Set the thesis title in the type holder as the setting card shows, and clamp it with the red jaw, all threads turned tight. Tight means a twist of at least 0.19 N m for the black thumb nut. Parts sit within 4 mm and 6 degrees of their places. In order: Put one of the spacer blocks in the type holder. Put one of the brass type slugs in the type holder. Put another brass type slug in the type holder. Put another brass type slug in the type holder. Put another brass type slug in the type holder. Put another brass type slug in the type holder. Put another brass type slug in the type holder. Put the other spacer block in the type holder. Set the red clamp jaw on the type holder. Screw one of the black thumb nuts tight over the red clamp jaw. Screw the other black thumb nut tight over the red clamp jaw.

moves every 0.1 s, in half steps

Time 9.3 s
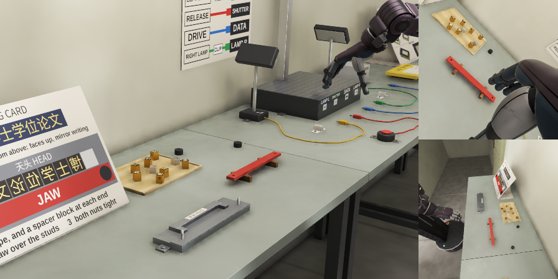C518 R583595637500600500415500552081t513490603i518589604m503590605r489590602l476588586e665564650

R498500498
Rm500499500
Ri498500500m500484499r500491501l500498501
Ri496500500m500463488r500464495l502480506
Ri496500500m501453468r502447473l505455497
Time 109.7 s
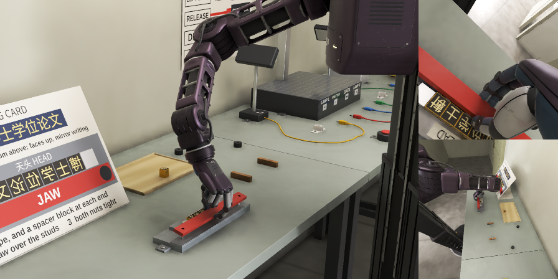C518 R505653585483598510580520444019t513525604i520557605m505557605r491536547l482535542e505569645

Rt499500500i500500501m500499500
Rt500498500i500502500m500502500
Rt500496500i500504500m500504500
Rt500495500
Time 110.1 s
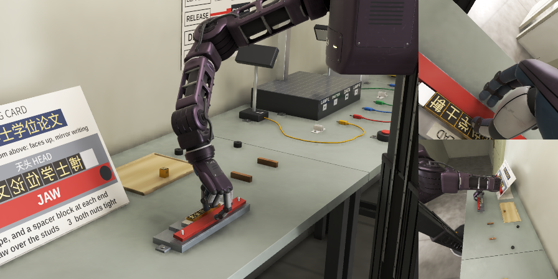C518 R505653585483598510580520444022t513524604i520559605m505559605r491536547l482535542e505569645

Ri500501500
R502502498
Rt500498500
Rt500498500
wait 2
R500494498t500495501i500501500r500499503l500499503
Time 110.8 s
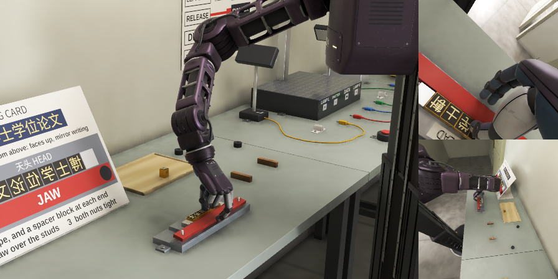C518 R505653585483598510580520444029t513519604i520560605m505562606r491536547l482535542e505570645

R500486498t500495501
R497478493500500498500t500497501r500499506l500498505
R491474484499500496500t500501500i500501500r500499503l500499502
R478480465495500493500l500500501
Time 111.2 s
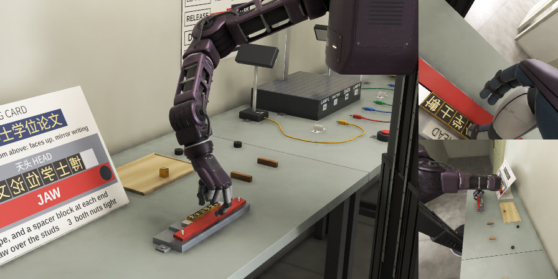C518 R504649584484598510580519444034t513515605i520561605m505562606r492534552l482533547e504568645

R466494448494500489500r500500502l501500501
R455506432491498484500
R449512427489498484500
R460514437491500486500r500500502l500500501
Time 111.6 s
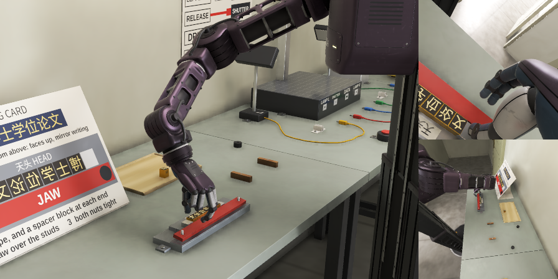C518 R495650571494600504582507444033t513517604i520562605m505562606r492534554l482533548e505573630

R471516453494500491500l500500501
R482514470497500495500l500500502
R489512484498500498500
R496514491
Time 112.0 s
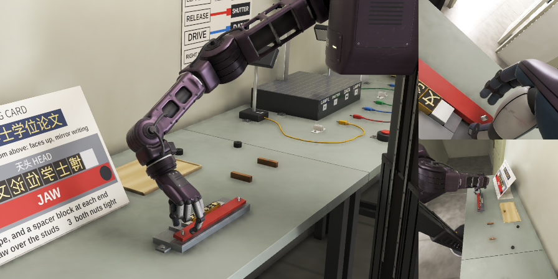C518 R491652565500600500582500443033t513517604i520562605m505562606r492534555l482533550e509576615

R499518496
R500516498
R502510498
R504506499
